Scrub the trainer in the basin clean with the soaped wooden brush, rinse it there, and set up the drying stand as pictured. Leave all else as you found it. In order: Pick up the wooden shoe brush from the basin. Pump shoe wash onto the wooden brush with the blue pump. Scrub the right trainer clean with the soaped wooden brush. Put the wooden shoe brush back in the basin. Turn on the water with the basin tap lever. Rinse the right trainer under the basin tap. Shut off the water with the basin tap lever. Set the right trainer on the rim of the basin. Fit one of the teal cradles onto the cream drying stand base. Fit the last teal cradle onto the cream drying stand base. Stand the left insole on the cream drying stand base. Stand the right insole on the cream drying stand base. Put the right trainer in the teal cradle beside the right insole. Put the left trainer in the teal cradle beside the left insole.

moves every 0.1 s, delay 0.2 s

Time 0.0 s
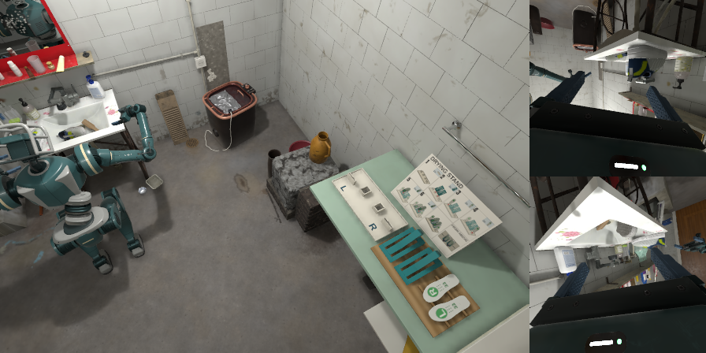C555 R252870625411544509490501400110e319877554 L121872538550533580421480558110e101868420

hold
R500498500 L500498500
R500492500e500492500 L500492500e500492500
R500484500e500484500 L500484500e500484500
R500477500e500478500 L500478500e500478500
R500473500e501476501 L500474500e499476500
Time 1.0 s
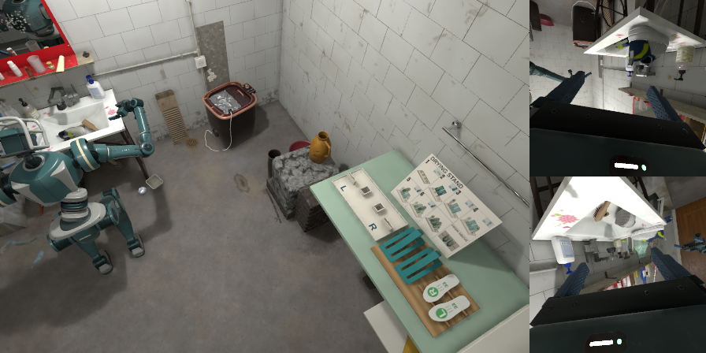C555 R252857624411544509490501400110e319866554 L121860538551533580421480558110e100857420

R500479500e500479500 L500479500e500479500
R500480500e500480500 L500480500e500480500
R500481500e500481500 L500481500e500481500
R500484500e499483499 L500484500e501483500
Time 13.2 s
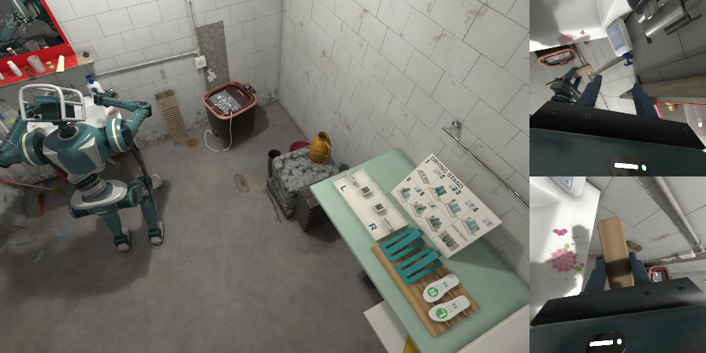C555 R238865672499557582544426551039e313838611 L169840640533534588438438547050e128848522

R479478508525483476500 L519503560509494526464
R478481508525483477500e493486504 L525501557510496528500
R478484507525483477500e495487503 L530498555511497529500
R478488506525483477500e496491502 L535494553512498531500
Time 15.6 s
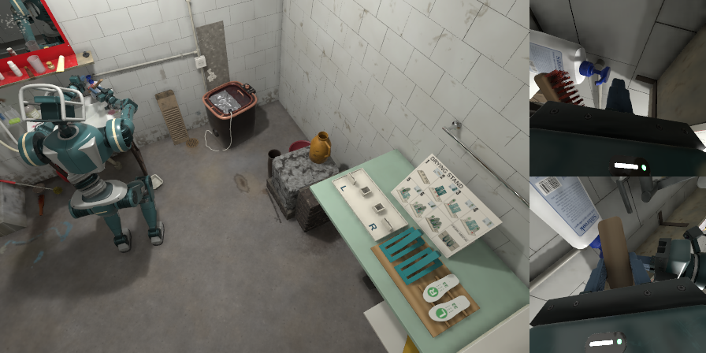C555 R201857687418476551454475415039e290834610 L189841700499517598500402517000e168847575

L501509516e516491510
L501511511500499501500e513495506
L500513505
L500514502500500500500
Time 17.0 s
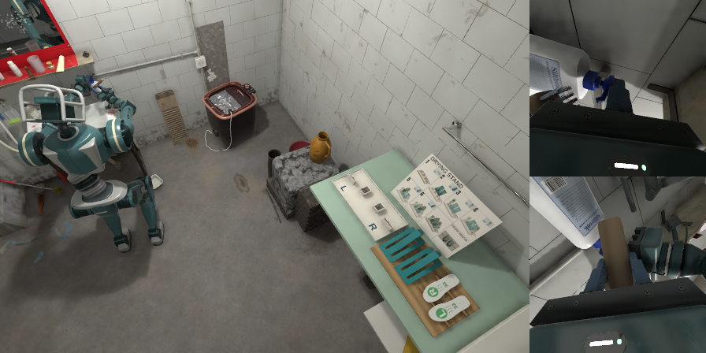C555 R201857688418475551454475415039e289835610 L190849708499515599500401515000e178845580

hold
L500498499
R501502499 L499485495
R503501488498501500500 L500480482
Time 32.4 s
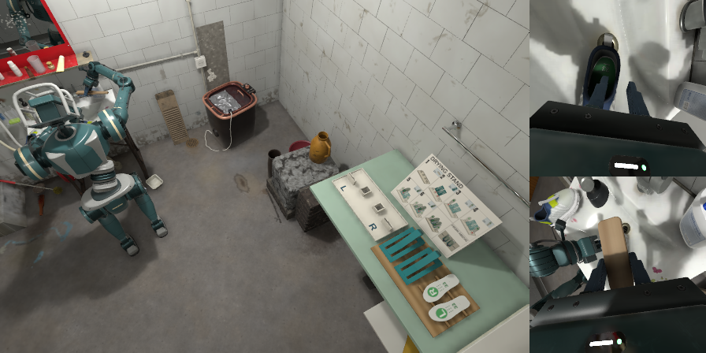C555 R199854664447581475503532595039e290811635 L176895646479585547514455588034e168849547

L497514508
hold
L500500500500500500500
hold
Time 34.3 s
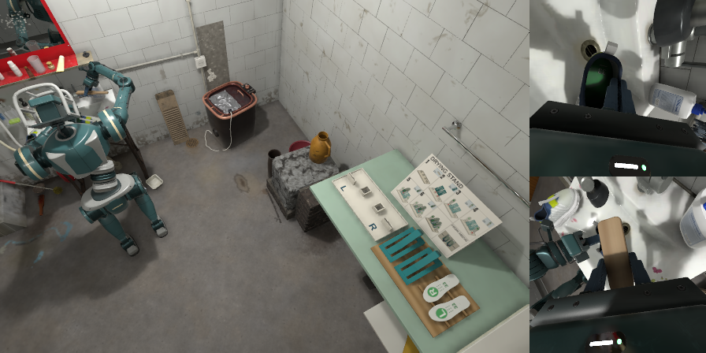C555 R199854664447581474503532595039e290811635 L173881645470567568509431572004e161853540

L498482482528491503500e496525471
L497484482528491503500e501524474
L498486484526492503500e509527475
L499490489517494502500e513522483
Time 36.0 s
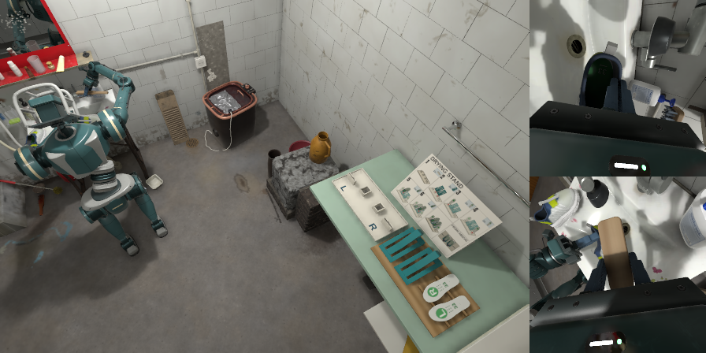C555 R199854664447581475503532595039e290811635 L172882643480557579503419559003e156858531

L501521507485510494500
L501518505490507495500
L501516503495504497500
L500513501498501499531
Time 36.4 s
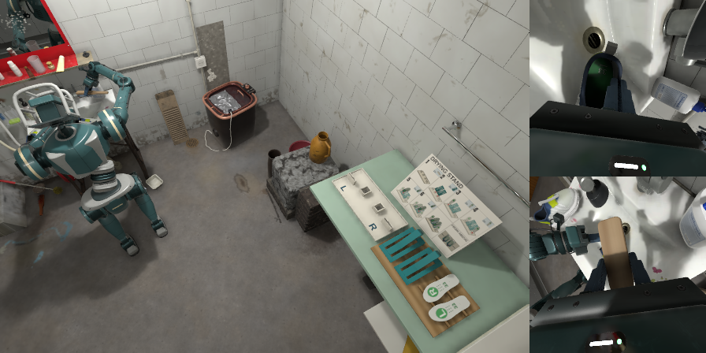C555 R199854664447581474503532595039e290811635 L173892646498577564507436577003e158851539

L501508499
L500503499
hold
hold
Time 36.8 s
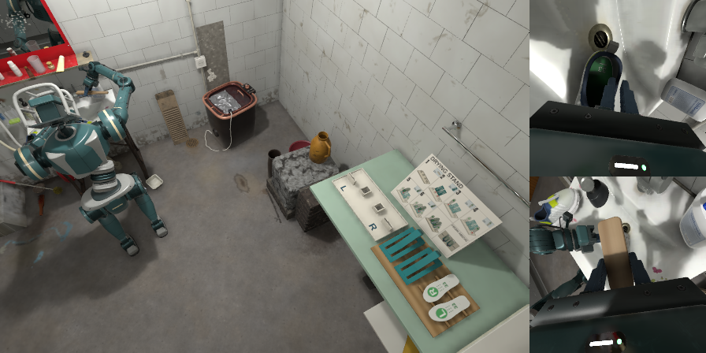C555 R199854664447581474503532595039e290811635 L173896647500579562508438578015e160852539

hold
L500500500
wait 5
L502502502497500505500
L503503503495499511500
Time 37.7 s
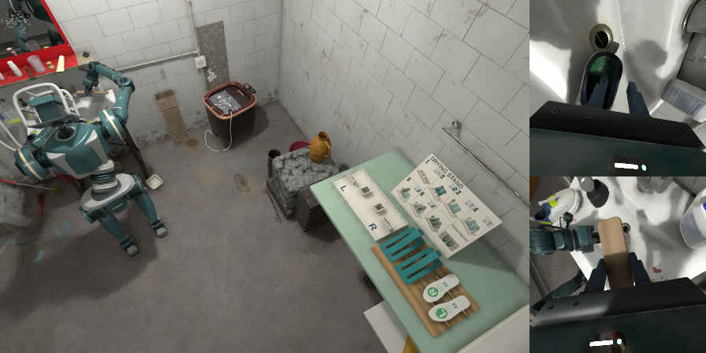C555 R199854664447581474503532595039e290811635 L173897647500579562508438578034e160852539

L504503503494498513500
L503504503494497513500e514489516
L502505504494498511500
L501507506496499508500
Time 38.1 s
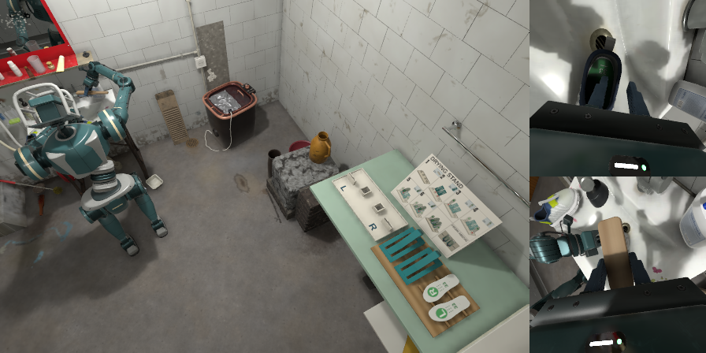C555 R199854664447581474503532595039e290811635 L174898648488582556514446583034e163850543

L499511507498499504500
L497513507
L498509505500500501500
L500504502
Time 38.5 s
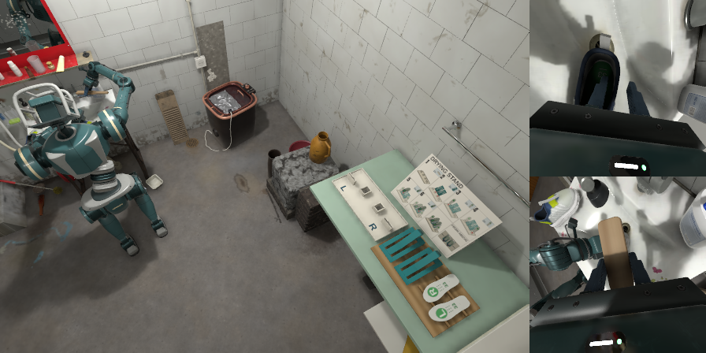C555 R199854664447581474503532595039e290811635 L174902651479583551518452586034e170847549

L501500501500500500500
L501500500500500500466
hold
hold
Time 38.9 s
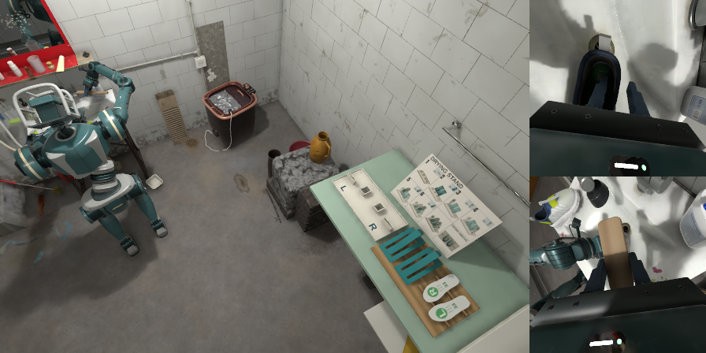C555 R199854664447581474503532595039e290811635 L174903652478583551518452586031e172847550

L502500501
hold
hold
hold
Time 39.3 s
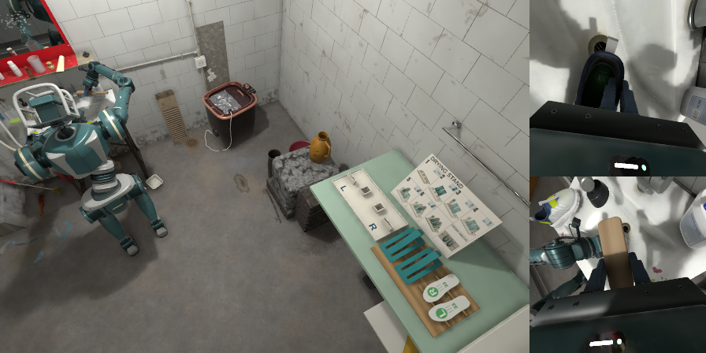C555 R199854664447581474503532595039e290811635 L174903652479583552518452586007e172847550

hold
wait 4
L501486498
L501470498502500501500
L500461495508498500500
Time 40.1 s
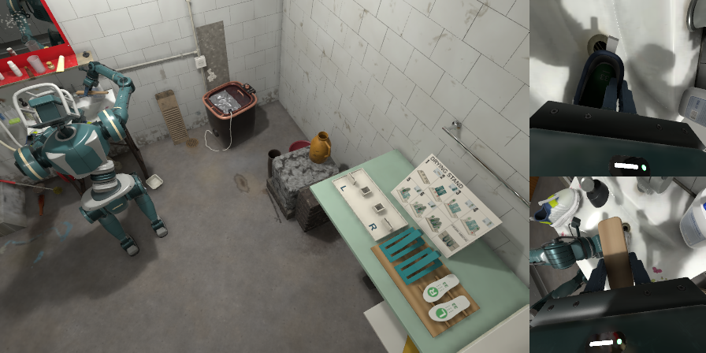C555 R199854664447581474503532595039e290811635 L174903652478583551517452586006e172846550

L499463491515494500500
L498468485522490501500e470513472
L498472481528488502500e475520468
L498477477532487502500e483527465
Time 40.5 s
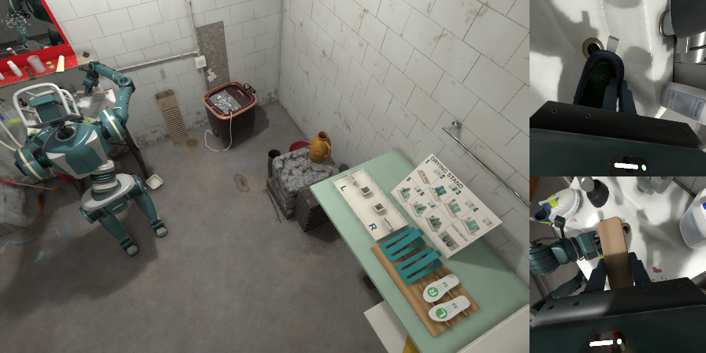C555 R199854664447581474503532595039e290811635 L174887649474574562514439578006e161848543

L499479476533487501500
L499481476532487501500e505537468
L499484478530488501500e518543469
L499490485519492501500e519533478
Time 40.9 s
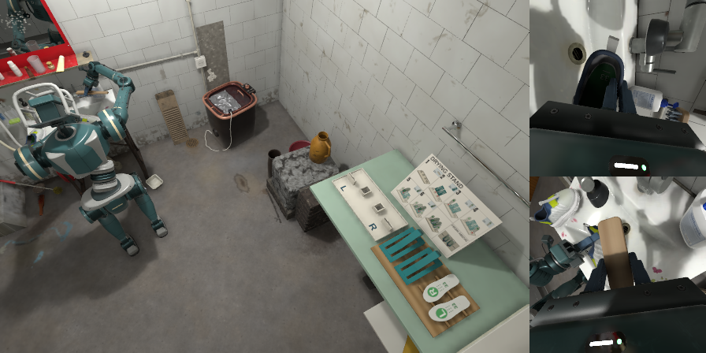C555 R199854664447581474503532595039e290811635 L173879640461545580505414551006e156857532

L500496494508497501500e513517489
hold
hold
hold
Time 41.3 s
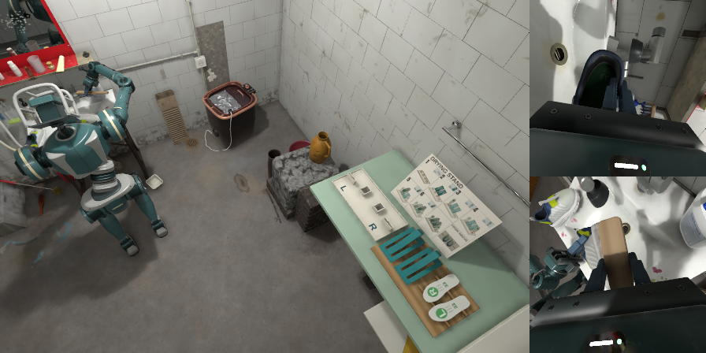C555 R199854664447581474503532595039e290811635 L173874634451521585502403525006e162870523

R507513487501502506500 L500503498501498497500
R514525473502503511500 L501505496501496496500e511509497
R519531466503504514500 L502504497501497497500e510509497
R517529466503504515500
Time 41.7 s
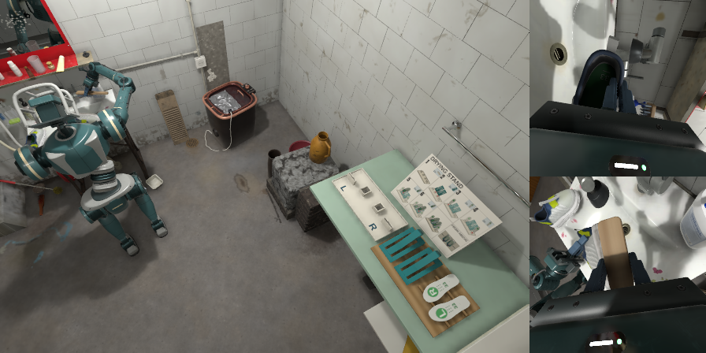C555 R200856663444579476503531595039e293812635 L172875634450521584500403524006e163871522

R515529468502503513500 L499500500
R511528473501502510500
R503526479501501506500
R496523485500500501500e498504500
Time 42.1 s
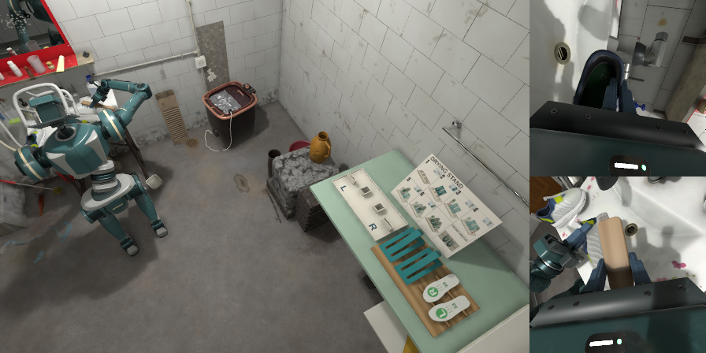C555 R208870647427566483503528596039e318822630 L173876633448521583497403523006e166873522

R486512492499497491500
R477501498499495482500
R469497500500495481500
R465498501500497485500
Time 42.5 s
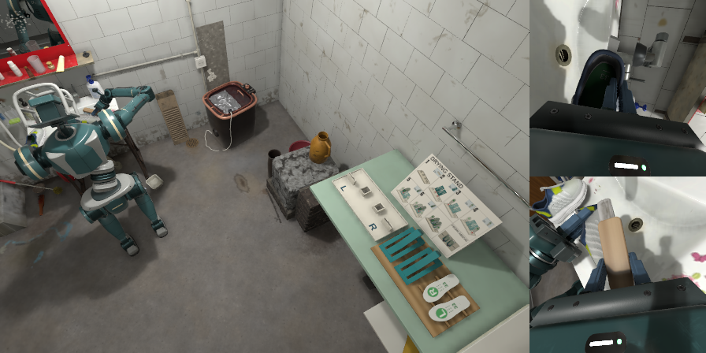C555 R205877642430569481502529596039e310821632 L172877633448521583499403524006e166872521

R463500501500498491500
R461500501500499495500
R460501501
R464501501500500499500
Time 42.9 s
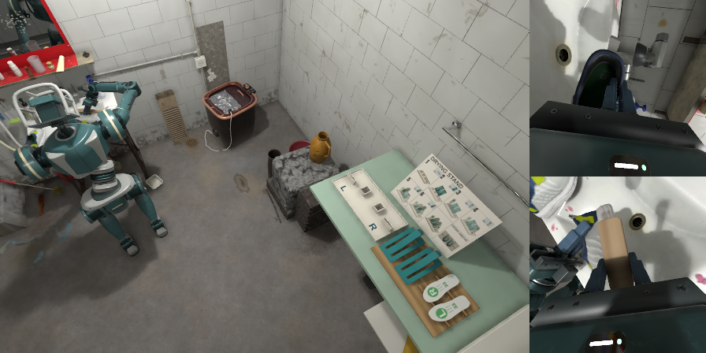C555 R190876643445581478503528596039e290819634 L172877633448522582498403524006e166872522

R492502500e491498499
R522502498
R539502498500500500500
R542503498500500501500
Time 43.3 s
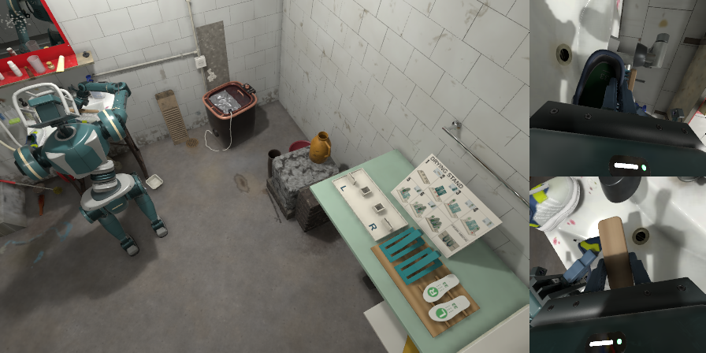C555 R180876643446581478503528596039e281819634 L173877633449522583497403524006e166872522

R541503498500501505500
R539504498500502509500
R534506498500504515500
R526507497500505518500
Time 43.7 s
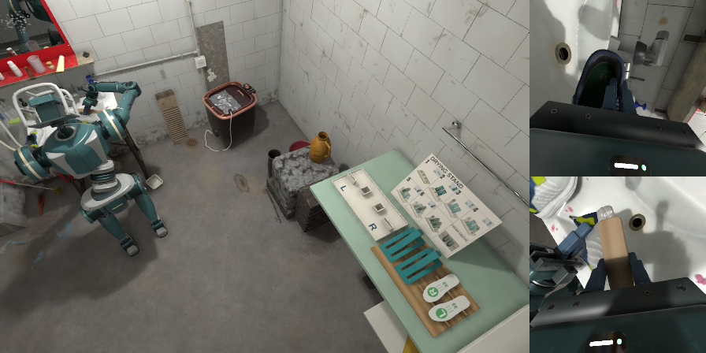C555 R198876643440577479503528596039e305820633 L173876633449521583499403524006e166872522

R507503498500501504500e511502497
R487499500500496487500e468486510
R470497501499495481500
R465498502499497485500
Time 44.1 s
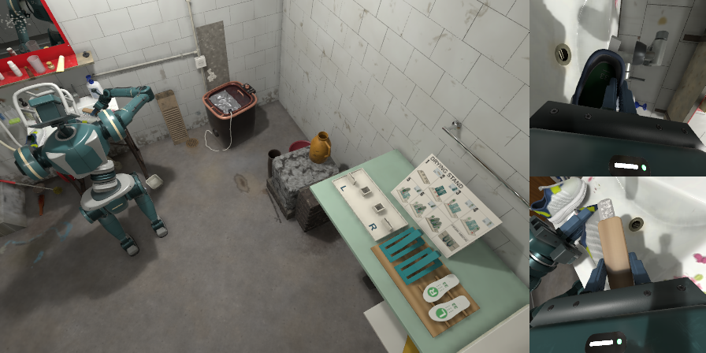C555 R206877642428567482503528596039e315823631 L173876633448521583499403524006e165872522

R463499502500498491500
R461500501501499495500
R460501500
R464501500500500500500
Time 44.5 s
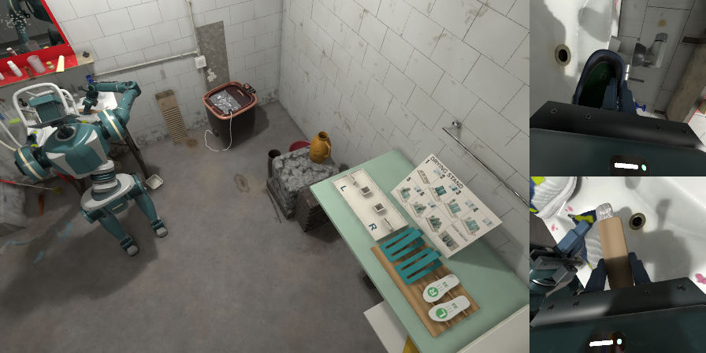C555 R192876643445580478503528596039e294818634 L172876633448522583498403524006e166873522

R491502500500500500500
R522502499e520496503
R540502498500500500500
R542503498500500502500
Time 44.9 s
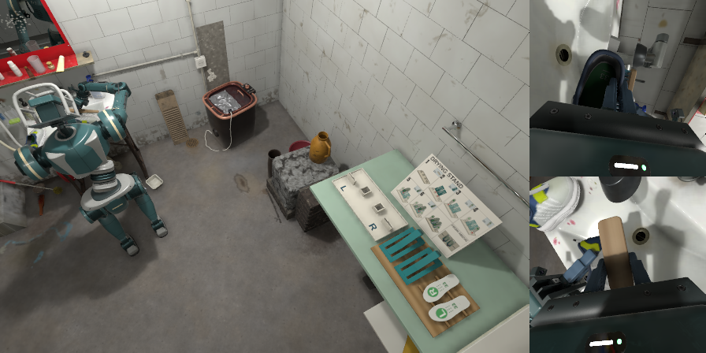C555 R181876643446581478503528596039e285818634 L173877633449522583498403524006e166873522

R540503498500501505500
R539504498500502509500
R534506497500504515500
R527507497500504518500
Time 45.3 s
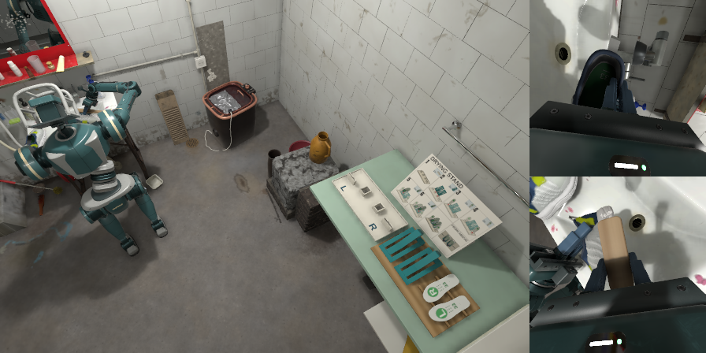C555 R196876643442579479503528596039e299819634 L173876633449522583499403524006e165873522

R508503499500501504500
R487499501499496487500e470486509
R470497501499495481500e448481513
R465498501500497485500
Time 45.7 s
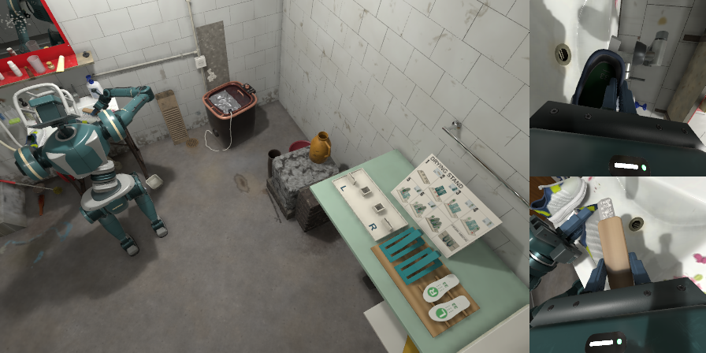C555 R205877643430569481503528596039e310821632 L172876633448521583499403524006e165873522

R463500501500498491500
R461500501500499496500
R460501501
R462501501
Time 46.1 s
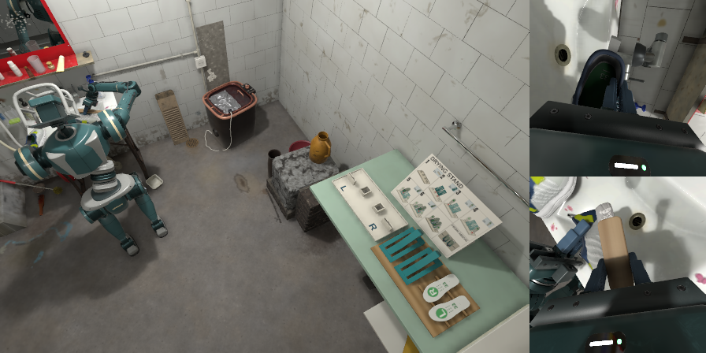C555 R190876643445581478503528596039e289818634 L172877633448522583498403524006e166873522

R475501500
hold
hold
hold
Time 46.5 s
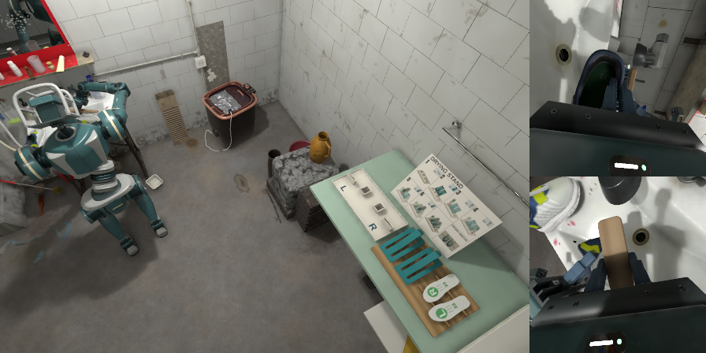C555 R178876643446581478503528596039e278819633 L172877633448522582497403524006e166873522

R515502499
R532502498e533495504
R542503498
R542503498500500501500
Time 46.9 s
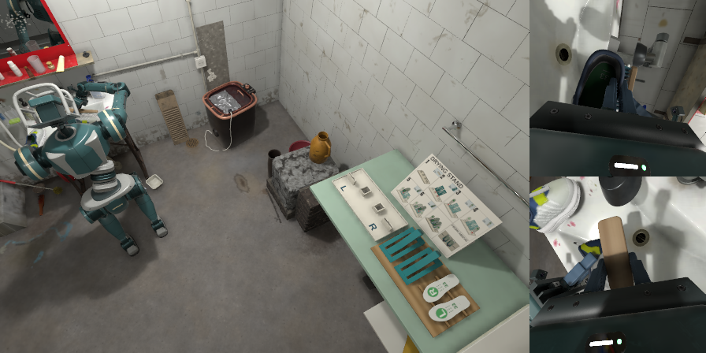C555 R181876643445581478503528596039e285818634 L173877633449522583498403524006e166872522

R541504498500501505500
R539503498500502510500
R534505497500504516500
R528504499501505518500
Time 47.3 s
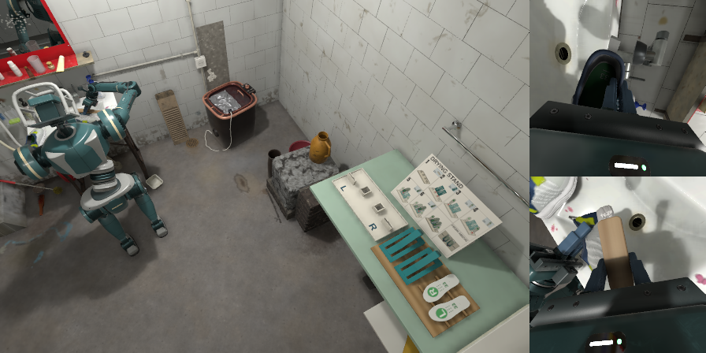C555 R198876643440578479503528596039e305820633 L173876633449521583499403524006e166872521

R517491509501502508500
R505474520500499496500
R496465530499497491500e478481509
R494468534499497490500
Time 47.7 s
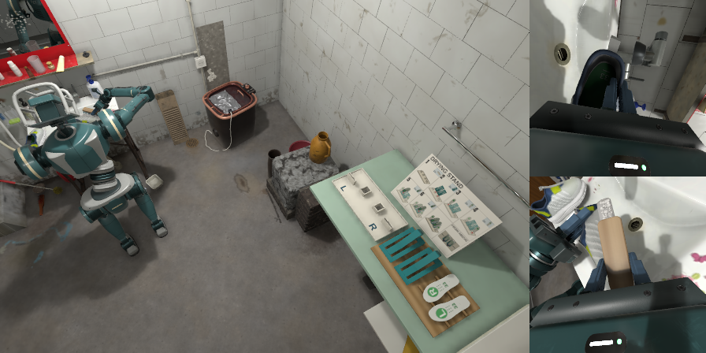C555 R207876644427566483503528596039e317823630 L173876633448521583498403523006e166872522

R493471536500498491500
R493473533500498492500
R495483521500499495500
R498494508
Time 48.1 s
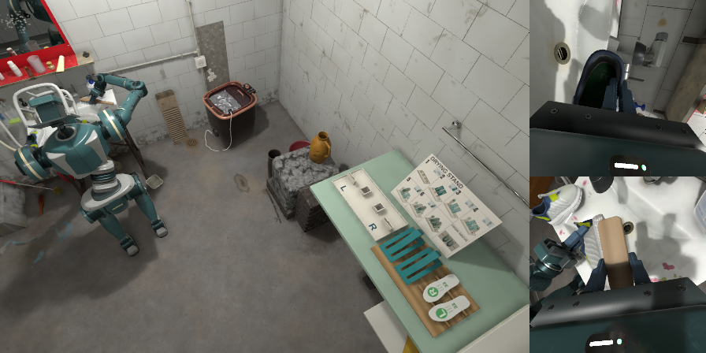C555 R204861659439576479503528596039e302815634 L173876633448521583497403523006e166873522

R500500502
hold
R500500500
hold
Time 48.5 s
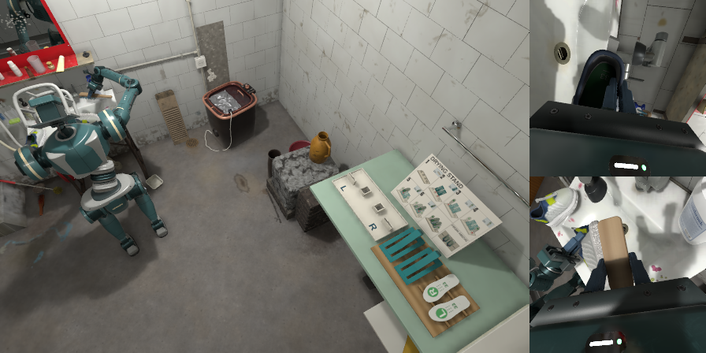C555 R203858663441578479503528596039e300814634 L173876633448521583497403523006e166873522

hold
hold
R500499499
R500499498
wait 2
